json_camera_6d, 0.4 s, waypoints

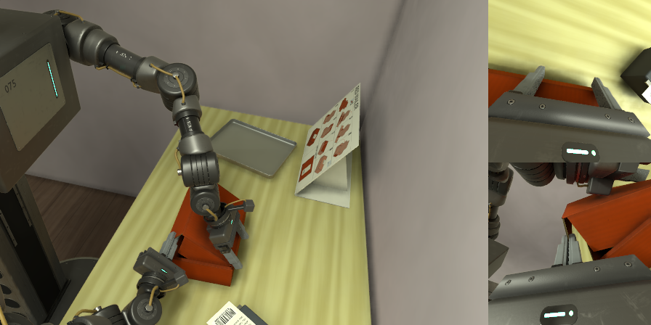R -182 195 962, 19 -64 74, 69 62 36, 2. L -9 238 1021, 42 75 52, -17 62 -76, 90. Base. Camera 917, 8 -76 -64
{"right": {"position": [-0.182, 0.195, 0.962], "rotation": [0.695, -0.445, -0.565, 0.693, 0.625, 0.360], "gripper": 0.002}, "left": {"position": [-0.009, 0.238, 1.021], "rotation": [0.892, -0.232, -0.387, -0.170, 0.622, -0.764], "gripper": 0.090}, "base": [0.000, 0.000, 0.000]}

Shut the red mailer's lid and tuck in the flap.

{"right": {"position": [-0.175, 0.198, 0.965], "rotation": [0.541, -0.564, -0.623, 0.819, 0.521, 0.240], "gripper": 0.000}, "left": {"position": [-0.009, 0.238, 1.023], "rotation": [0.890, -0.233, -0.393, -0.173, 0.624, -0.762], "gripper": 0.090}, "base": [0.001, 0.000, 0.000]}
